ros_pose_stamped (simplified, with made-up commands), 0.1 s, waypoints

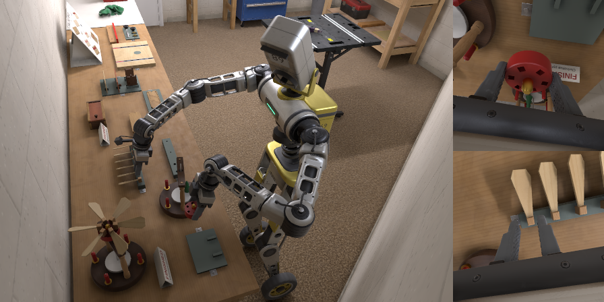R 627 -89 97, 24 1 -97, 2 -100 0, 26. L 467 218 161, 35 -3 -94, 9 100 0, 60. Base. Camera 636 944 1101, -26 -70 -67, -95 31 5
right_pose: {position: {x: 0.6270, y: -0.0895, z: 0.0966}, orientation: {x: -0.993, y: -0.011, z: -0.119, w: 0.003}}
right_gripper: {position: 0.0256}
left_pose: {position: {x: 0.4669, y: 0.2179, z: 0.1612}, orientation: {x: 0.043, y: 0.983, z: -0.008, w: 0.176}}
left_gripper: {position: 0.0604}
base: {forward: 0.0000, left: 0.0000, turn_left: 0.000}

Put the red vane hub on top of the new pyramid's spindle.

right_pose: {position: {x: 0.6271, y: -0.0893, z: 0.0966}, orientation: {x: -0.993, y: -0.011, z: -0.119, w: 0.004}}
left_pose: {position: {x: 0.4664, y: 0.1631, z: 0.2237}, orientation: {x: 0.051, y: 0.983, z: -0.008, w: 0.174}}
left_gripper: {position: 0.0505}
